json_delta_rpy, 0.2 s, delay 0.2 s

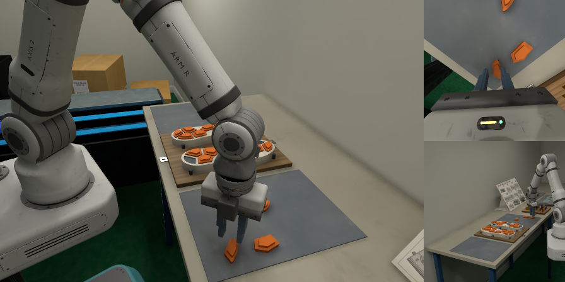R 295 -385 32, 0 0 -100, 51 -86 0, 27. Base. Camera 27 -656 456, 54 68 -50, 79 -61 2

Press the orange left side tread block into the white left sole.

{"arm": {"position": {"x": -0.4, "y": -0.9, "z": -0.3}}}
